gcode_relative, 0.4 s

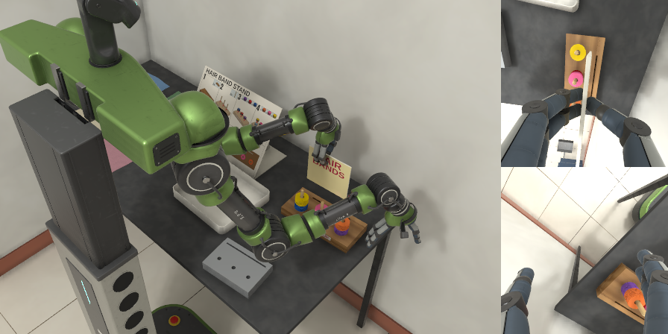R 586 -497 953, 0 1 -100, -72 69 0, 126, tips 0 -75 146, 12 75 147, -12 74 147. L 624 -185 1064, 0 0 -100, 100 8 0, 0, tips 0 8 144, 12 -8 146, -12 -8 146. Base. Camera -432 -899 2214, 51 51 -69, 70 -71 0

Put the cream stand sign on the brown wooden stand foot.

T2 G91 G1 X21.4 Y-5.3 Z-31.3
